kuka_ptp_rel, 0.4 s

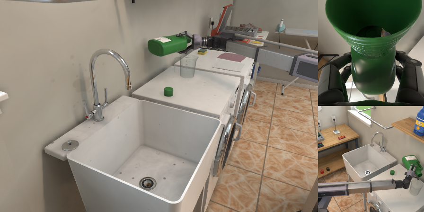R joints 74 182 196 88 -54 89, 512 -912 1113, 94 -34 -3, -4 -2 -100, 72, tips 18 -39 146, 18 49 147, -18 53 146, -18 -43 147. Torso joints 792. Camera 1083 472 1462, -27 -83 -48, -95 30 1

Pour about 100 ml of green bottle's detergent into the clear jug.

PTP_REL {A1 0.01, A2 0.1, A3 0.1, A4 0.78, A5 -0.01, A6 0.46}
GRIP(57.4)
SET_torso({t1 1.6})
